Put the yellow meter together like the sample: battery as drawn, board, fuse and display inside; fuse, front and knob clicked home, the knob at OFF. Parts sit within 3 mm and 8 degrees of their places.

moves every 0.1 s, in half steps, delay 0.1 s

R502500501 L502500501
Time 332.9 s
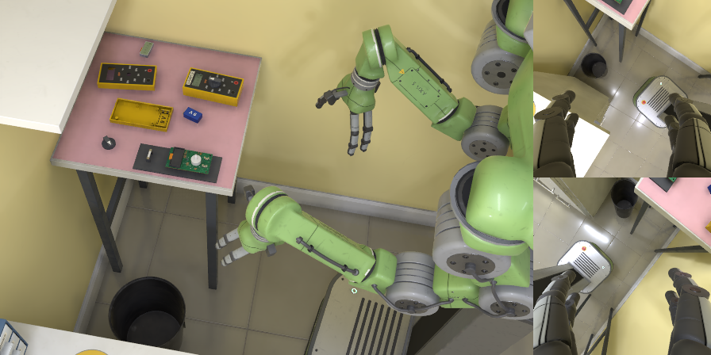C558 R562792466485599493454499589126t518426647i518574647m482574647r482426647e635763442 L512793388493597525593497536126t518574647i518426647m482426647r482574647e584765356

R502504501 L502504501
R501518498e500518500 L502518501e500518500
R501536498e500536500 L501536498e500536500
R502550499e500550500 L501550498e500548500
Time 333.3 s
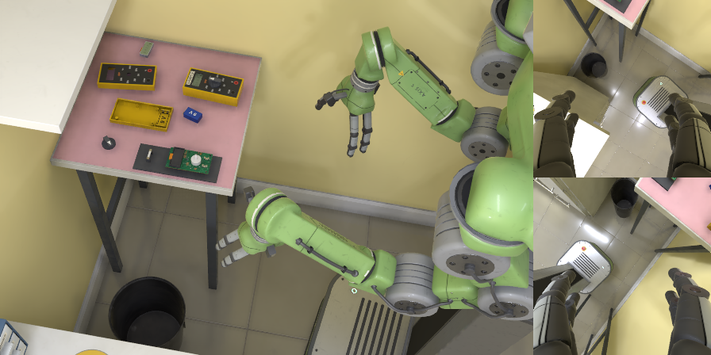C558 R562797466485599493454499589126t518426647i518574647m482574647r482426647e635767442 L512797388493597525593497536126t518574647i518426647m482426647r482574647e584768356

R502552501e500552500 L500552500e502552501
R500548500e500550500 L502548501e500550500
R500540500e500542500 L502538499e500544500
R502522499e498528501 L502522499e498528501
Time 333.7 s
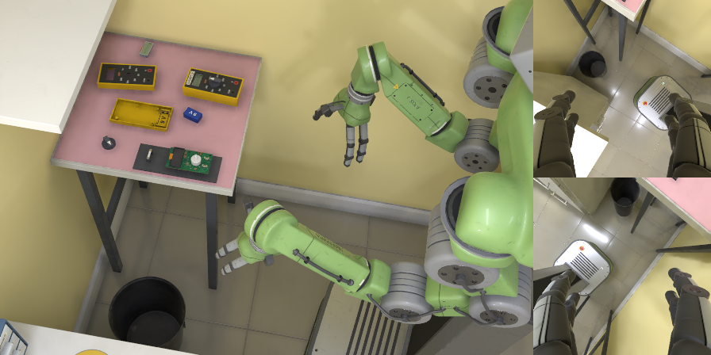C558 R562807466485599493454499589126t518426647i518574647m482574647r482426647e635777442 L512807388493597525593497536126t518574647i518426647m482426647r482574647e584778356

Re500512500 Le498512499
hold
hold
hold
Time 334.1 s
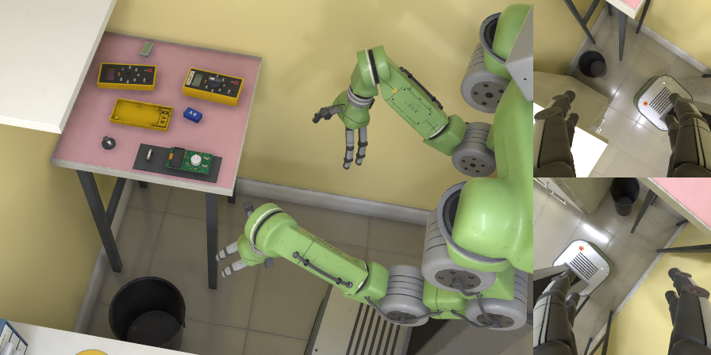C558 R562807466485599493454499589126t518426647i518574647m482574647r482426647e635778442 L512808388493597525593497536126t518574647i518426647m482426647r482574647e584780356

hold
B503499500
B510495500
B520490500
B531485500
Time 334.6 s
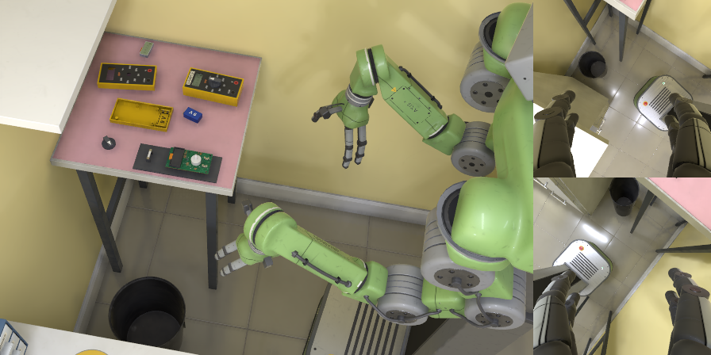C558 R560807468485599494454498589126t518426647i518574647m482574647r482426647e632778445 L510807390493597525593498536126t518574647i518426647m482426647r482574647e581780359

B541482500
B549478500
L494502505 B556475500
B560472500
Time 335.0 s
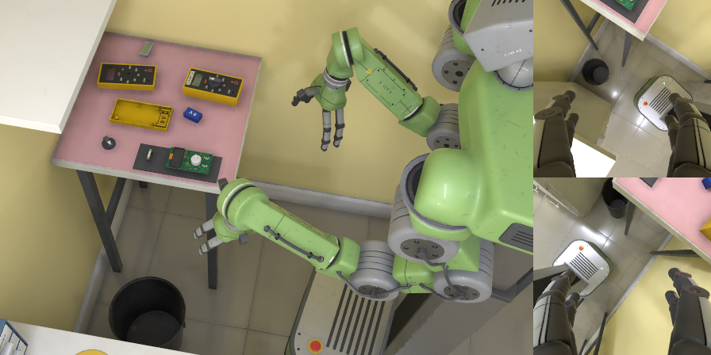C558 R544807484485599494454499589126t518426647i518574647m482574647r482426647e617778460 L494808405493597525593497536126t518574647i518426647m482426647r482574647e566780373

B562471500
B563471500
R502500501 B563471500
B560472500
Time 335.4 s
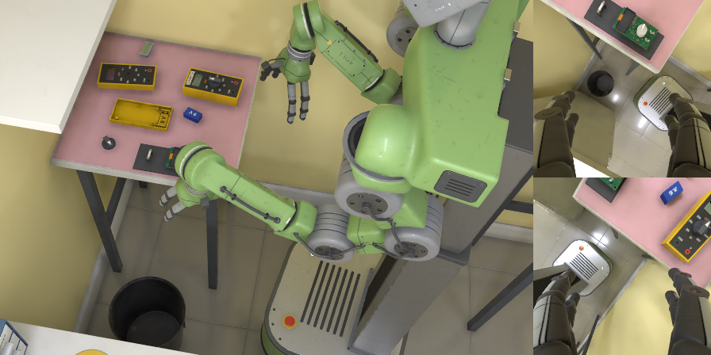C558 R524807504485599493454499589126t518426647i518574647m482574647r482426647e597778480 L474808425493597525593497536126t518574647i518426647m482426647r482574647e546780393

B556474500
B549478500
B541481500
B532485500
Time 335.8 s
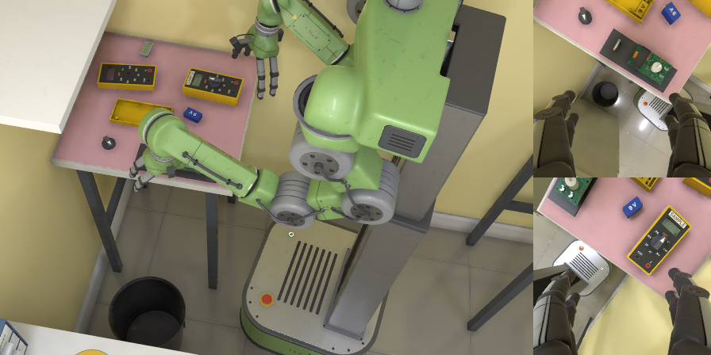C558 R507808520485599493454499589126t518426647i518574647m482574647r482426647e581778495 L457808442494597524593497536126t518574647i518426647m482426647r482574647e530780409

B523489500
B512495500
hold
hold
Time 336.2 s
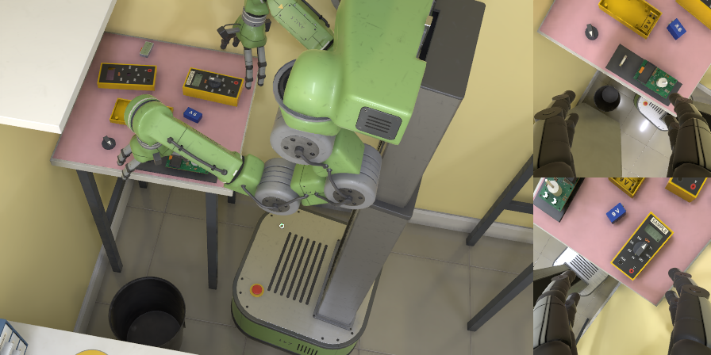C558 R502808525485599493454499589126t518426647i518574647m482574647r482426647e576778500 L452808447493597524593497536126t518574647i518426647m482426647r482574647e525780414

hold
hold
hold
hold
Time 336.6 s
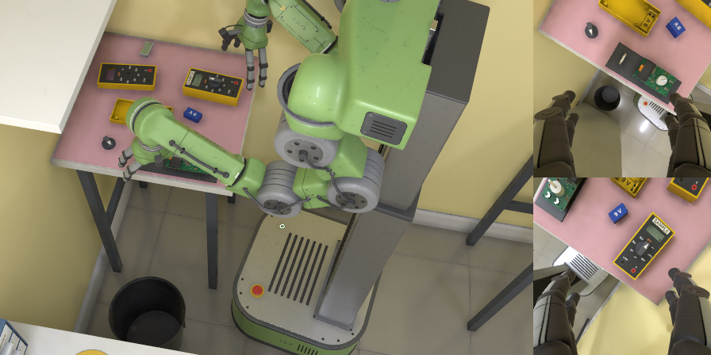C558 R503807524485599494454499589126t518426647i518574647m482574647r482426647e576778500 L453808446493597525593497536126t518574647i518426647m482426647r482574647e525780414

hold
hold
hold
R488504490507476504500t500503500i500497500m500497500r500503500 L488498478
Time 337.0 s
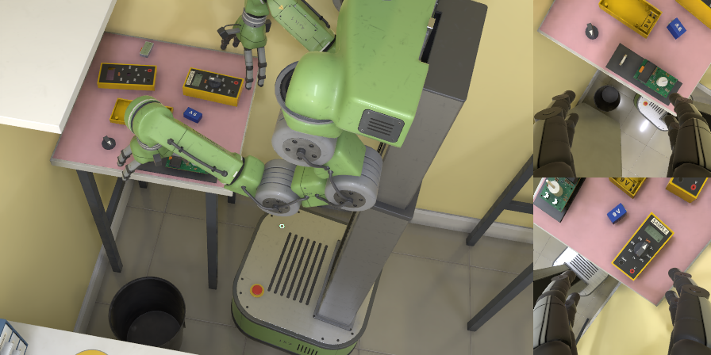C558 R503807524485599493454499589126t518426647i518574647m482574647r482426647e576778500 L453808446493597525593497536126t518574647i518426647m482426647r482574647e525780414

R474510484515450506500t500509500i500491500m500491500r500509500 L471498458
R464514481519436508500t500512500i500488500m500488500r500512500 L452500436
R464514481519436508500t500510500i500489500m500489500r500511500 L442500422
R464514481519436508500t500507500i500489500m500489500r500511500 L438500415
